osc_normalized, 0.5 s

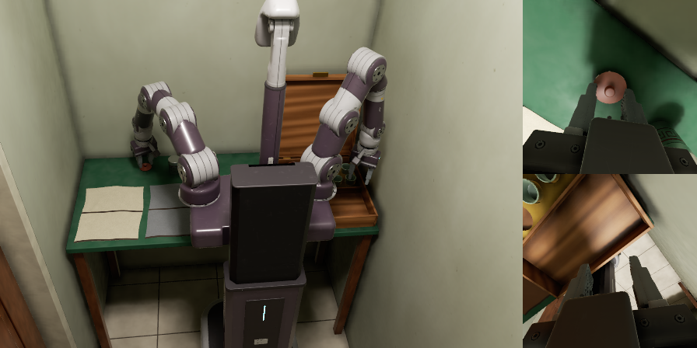R 181 -381 211, -1 1 -100, -50 -87 -1, 51. L 515 402 39, 15 6 -99, 41 -91 1, 35. Base. Camera -1055 196 1350, 74 -13 -66, -13 -99 6

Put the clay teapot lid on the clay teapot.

[0.000, 0.000, 0.000, 0.000, 0.000, 0.000, -0.09, 0.017, 0.010, -0.062, -0.004, 0.029, 0.001, 0.35, 0.000, 0.000, 0.000]
